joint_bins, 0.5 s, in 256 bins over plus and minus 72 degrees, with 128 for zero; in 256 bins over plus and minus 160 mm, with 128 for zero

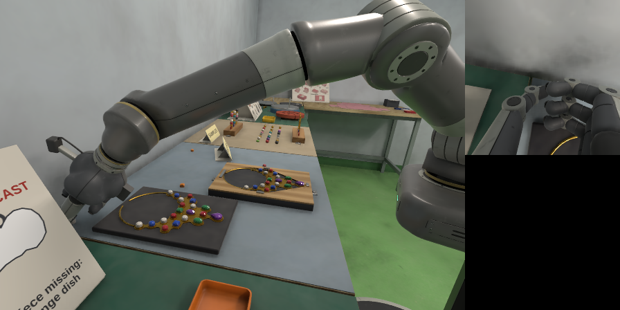R joints -63 60 -38 65 16 29 88, 737 536 830, 62 19 -76, 45 -88 14, 0, tips 0 1 175, 30 14 133, 0 15 132, -30 14 132. Torso joints 624. Base. Camera 217 747 1134, 50 -80 -33, -84 -54 5

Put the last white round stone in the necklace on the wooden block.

128 127 129 131 129 126 127 0 128 128 129 128 128 128 128 128 128 128 128 128 128 128 128 128
